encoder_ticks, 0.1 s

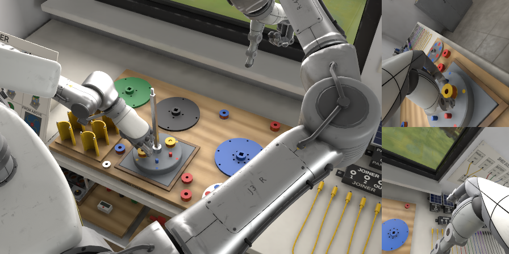R joints 101 26 -64 71 -114 88 -115, 677 97 473, 0 0 -100, 100 0 0, 71, tips 9 -10 133, 17 108 136, 7 47 81, -11 43 72. L joints 15 80 -53 128 63 -26 -32, 455 322 83, 26 3 -97, -22 97 -3, 14, tips 15 -29 134, 16 -71 135, 7 -48 68, -11 -47 60. Torso joints 826. Camera 39 -471 1086, 42 56 -72, 80 -60 0
3202,2345,1315,2859,748,3051,736,71,9,-10,133,17,108,136,7,47,81,-11,43,72,2216,2960,1446,3501,2761,1751,1687,14,15,-29,134,16,-71,135,7,-48,68,-11,-47,60,826

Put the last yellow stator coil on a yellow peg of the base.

3202,2345,1314,2859,748,3051,736,72,9,-10,133,17,112,134,6,47,81,-10,43,72,2211,2950,1442,3491,2753,1754,1684,0,17,-52,127,19,-50,128,7,-48,68,-11,-47,60,826
